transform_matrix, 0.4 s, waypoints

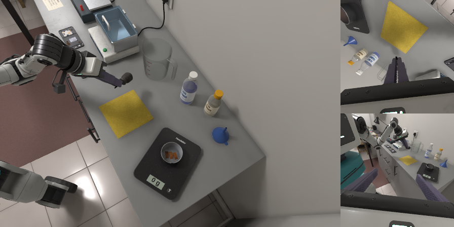R 392 -30 1106, -22 88 -42, 98 20 -10, 128. L 359 525 982, 47 33 -82, -88 12 -46, 5. Camera 600 127 1636, -4 46 -89, 97 25 8
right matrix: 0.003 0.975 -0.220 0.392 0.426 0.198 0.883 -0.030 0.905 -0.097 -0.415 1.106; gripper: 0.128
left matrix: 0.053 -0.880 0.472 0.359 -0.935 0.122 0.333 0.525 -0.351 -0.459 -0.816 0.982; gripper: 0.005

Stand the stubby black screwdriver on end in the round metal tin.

right matrix: 0.004 0.975 -0.222 0.392 0.426 0.199 0.883 -0.031 0.905 -0.098 -0.414 1.106
left matrix: 0.398 -0.759 0.515 0.429 -0.915 -0.371 0.161 0.466 0.069 -0.535 -0.842 0.988; gripper: 0.000
